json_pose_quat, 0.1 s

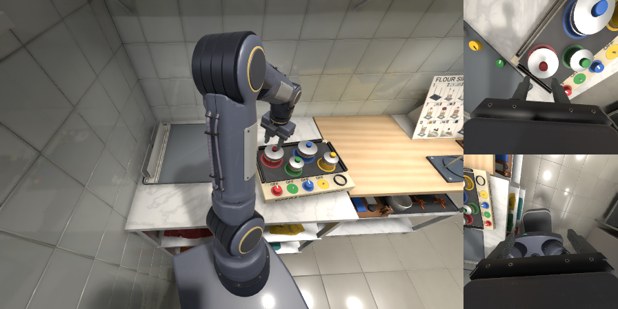R 369 -79 463, 0 0 -100, 0 -100 0, 110. L 326 453 173, 0 -1 -100, 41 -91 1, 44. Base. Head 68 52. Camera 0 71 717, 23 57 -79, 93 -37 0
{"right": {"position": [0.369, -0.079, 0.463], "rotation": [0.000, 1.000, 0.000, -0.001], "gripper": 0.110}, "left": {"position": [0.326, 0.453, 0.173], "rotation": [0.003, 0.977, 0.212, 0.001], "gripper": 0.044}, "base": [0.000, 0.000, 0.000], "head": [1.186, 0.909]}

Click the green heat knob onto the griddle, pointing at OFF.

{"left": {"position": [0.298, 0.502, 0.165], "rotation": [0.001, 0.982, 0.190, 0.002]}, "head": [1.184, 0.908]}
